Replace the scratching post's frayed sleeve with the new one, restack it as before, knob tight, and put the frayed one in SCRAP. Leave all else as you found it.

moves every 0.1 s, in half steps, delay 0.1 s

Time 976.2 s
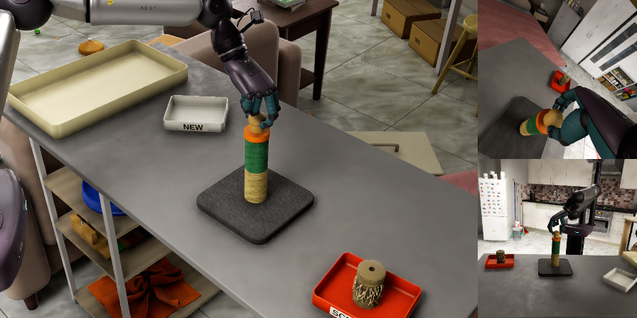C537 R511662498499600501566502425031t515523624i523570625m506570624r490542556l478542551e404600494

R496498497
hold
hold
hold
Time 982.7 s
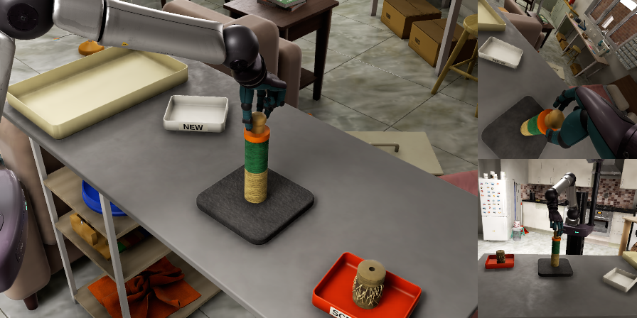C537 R511663498500600497539503592045t515516624i524577625m506577626r490540566l478539559e422582447

R499494494507380501500t500512500i500489500m500488500
R500496491505428502500t500506500i500495500m500495500
R499496494503472501500t500505499i500501500m500500499r500500499
R498498496501498502500t499510498i499501500m500500498r500500497l501501498
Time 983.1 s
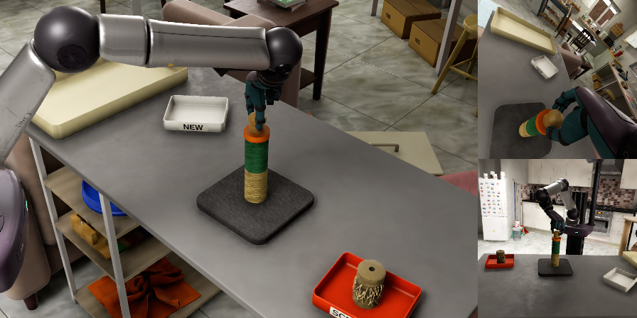C537 R511662498500600500481500598034t516521625i524570625m506570626r490540566l478539559e438593443

R497498499501540502500t500516496i499496499m500495497
R497498499500586500500m500495498r500500497l501501497e429438506
R498498501500626500500t501518496i500492498m500492498r500500497
R497498499500646500500l500500498
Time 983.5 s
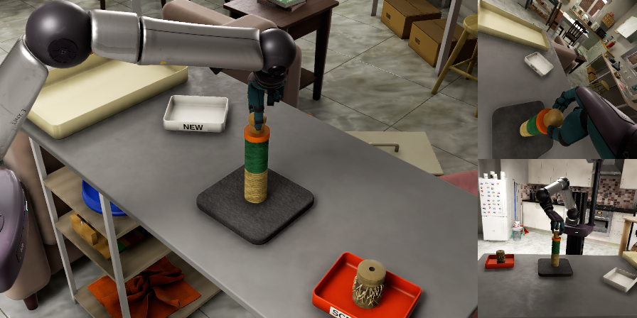C537 R511662498500600499503501600032t515523624i523570625m506570624r490540563l479540556e435591442

R497498499502648499500r500500497l500500498
R499500498501642497500t503518495i499494499l500500498
R499500498501636497500t504518496m500492498r500501497l500501498
R499500498501630497500r500501497l500501498
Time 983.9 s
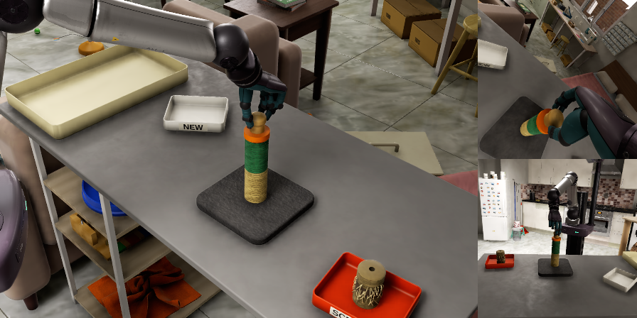C537 R511663498499600499570502571031t514524624i524570625m506570624r490540560l479540554e418580449

R499500498501626497500e417514635
R499500498501628497500
R499498498498634496500r500501499l500501499
R499496498498644496500
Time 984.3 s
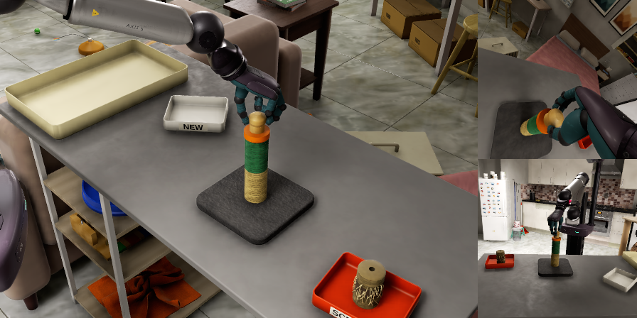C537 R511663498498600501599502513031t515524624i524570625m506570624r490541557l478541552e406580466

R499496498496652496500
R499496498496658496500t503517496r500501499
R499496498496660496500
R497498499496636497500
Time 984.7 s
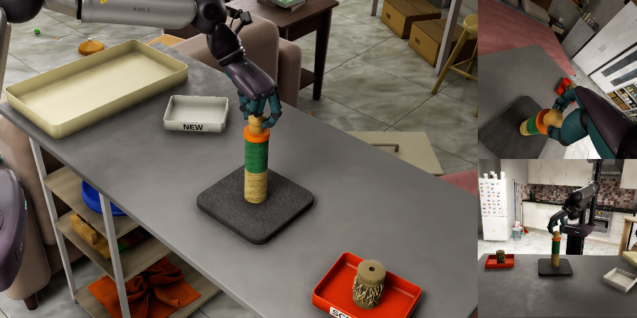C537 R511662498498600501580502440031t516523624i524570625m506569624r490542556l478542551e402594490

R497498499496592497500
R496498497
hold
hold
